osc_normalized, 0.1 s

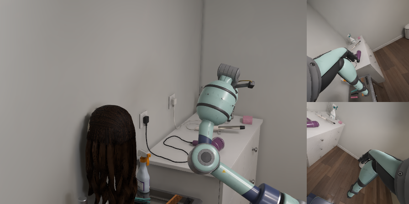R 378 67 1263, 0 0 -100, 100 0 0, 96, tips 15 -12 123, 21 106 124, 4 106 125, -13 107 122. L 315 527 1272, 9 6 -99, -98 -19 -10, 96, tips 15 12 123, 21 -106 124, 4 -106 125, -13 -107 122. Camera -1151 169 1743, 87 41 -28, 43 -90 1

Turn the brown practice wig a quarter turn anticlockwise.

[0.000, 0.000, 0.000, 0.000, 0.000, 0.000, -1.00, 0.000, 0.000, 0.000, 0.000, 0.000, 0.000, 0.000, 0.000, 0.000, 0.000, 0.000, 0.000, -0.071, 0.113, 0.009, 0.019, -0.025, 0.053, -1.00, 0.000, 0.000, 0.000, 0.000, 0.000, 0.000, 0.000, 0.000, 0.000, 0.000, 0.000, 0.000]
